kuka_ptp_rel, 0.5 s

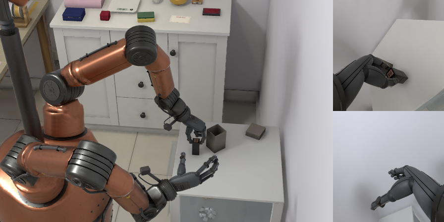R joints 22 45 10 127 -54 -83 72, 497 -72 305, 28 95 17, 92 -31 22, 81, tips 13 -10 103, 18 89 104, 3 90 105, -11 90 102. L joints -20 56 -49 123 142 37 -145, 468 261 59, 0 1 -100, -100 0 0, 13, tips 12 -21 105, 13 -57 106, 5 -37 62, -8 -34 56. Torso joints 235. Camera 556 -1124 1336, -11 77 -63, 99 12 -2

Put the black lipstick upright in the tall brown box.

R: PTP_REL {A1 -0.01, A2 -0.03, A3 0.01, A4 0.07, A5 0.02, A6 -0.02, A7 -0.05}
L: PTP_REL {A1 -2.57, A2 -7.60, A3 -1.36, A4 1.06, A5 -6.24, A6 -5.63, A7 2.60}
L: GRIP(0.0)
L: SET_thumb({thumb_x 1.0, thumb_y -11.2, thumb_z -2.2})
L: SET_index({index_x 1.1, index_y 11.6, index_z -2.3})
L: SET_middle({middle_x 0.1, middle_y -0.1, middle_z -3.9})
L: SET_ring({ring_x 0.0, ring_y -0.1, ring_z -3.4})
